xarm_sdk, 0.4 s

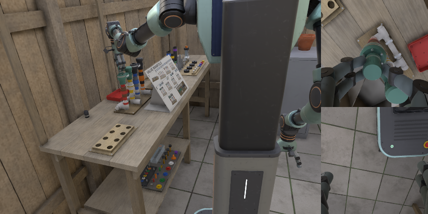R 119 -236 685, 0 0 -100, 0 100 0, 126, tips 0 -75 146, 12 74 147, -12 74 147. L 530 611 1073, 0 0 -100, 79 62 0, 20, tips 0 18 145, 12 -21 146, -12 -18 147. Base. Camera -798 179 1451, 89 14 -43, 12 -99 -8
right.set_servo_cartesian([119.3, -235.5, 685.1, 180.0, 0.0, -179.9])
right.set_gripper_position(850)
right.move_thumb(0.0, -74.9, 145.6)
right.move_index(11.5, 73.6, 146.7)
right.move_middle(-11.5, 73.6, 146.7)
left.set_servo_cartesian([529.6, 611.4, 1073.2, -179.9, 0.3, 128.0])
left.set_gripper_position(137)
left.move_thumb(0.0, 18.2, 145.1)
left.move_index(11.5, -20.6, 146.2)
left.move_middle(-11.5, -18.0, 146.6)
base.move(0.0, 0.0, 0.0)

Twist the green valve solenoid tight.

right.set_servo_cartesian([119.2, -235.5, 685.2, 180.0, 0.0, -179.9])
left.set_servo_cartesian([526.9, 613.2, 1073.2, -180.1, 0.2, 158.3])
left.set_gripper_position(187)
left.move_thumb(0.0, 21.6, 145.1)
left.move_index(11.5, -25.0, 146.1)
left.move_middle(-11.5, -22.4, 146.5)
base.move(0.0, 0.1, 0.0)
